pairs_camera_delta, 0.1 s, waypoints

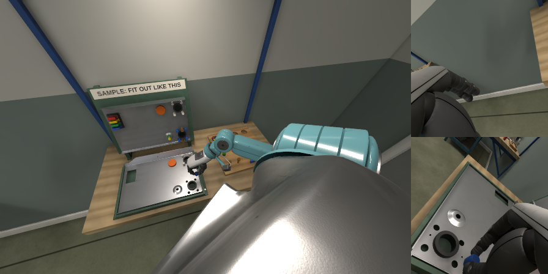R -41 162 618, -3 70 72, -100 2 -7, 3, tips 15 34 124, 16 59 125, 6 45 63. L -447 333 204, 0 70 72, 76 46 -45, 96, tips 15 12 123, 21 -106 124, 4 -106 125. Base. Head -50 46. Camera 633, 0 -69 -72

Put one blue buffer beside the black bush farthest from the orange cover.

R: position x=-7 y=+19 z=+11 rotation rx=-0.1 ry=-0.2 rz=+0.1 grip=-3 thumb thumb_x=+1 thumb_y=+13 thumb_z=-4 index index_x=+2 index_y=-13 index_z=-4 middle middle_x=+0 middle_y=+0 middle_z=+0 | L: position x=+0 y=+0 z=+0 | base forward=+0 left=+0 turn_left=+0.0 | head pan=+0.3 tilt=+0.0
